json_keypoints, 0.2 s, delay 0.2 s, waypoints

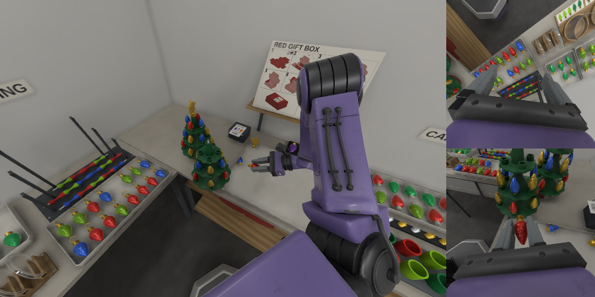R 412 -350 184, 61 62 -49, 77 -61 18, 28. L 475 401 424, 0 0 -100, 21 98 0, 94. Base. Head -28 46. Camera 121 -38 711, 61 -33 -72, -47 -88 0
{"right": {"points": [338.7, -424.3, 242.7, 393.8, -335.4, 179.1, 430.6, -364.9, 187.9]}, "left": {"points": [475.0, 401.3, 544.4, 486.5, 456.5, 424.1, 462.9, 345.0, 424.7]}, "base": [0.0, 0.0, 0.000], "head": [-0.487, 0.803]}

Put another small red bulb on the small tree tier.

{"right": {"points": [366.3, -417.0, 280.1, 399.5, -315.1, 222.0, 435.3, -322.8, 245.0]}, "left": {"points": [475.2, 401.0, 544.5, 486.7, 456.4, 424.3, 463.0, 344.8, 424.8]}, "base": [-0.1, 0.0, 0.000], "head": [-0.487, 0.800]}
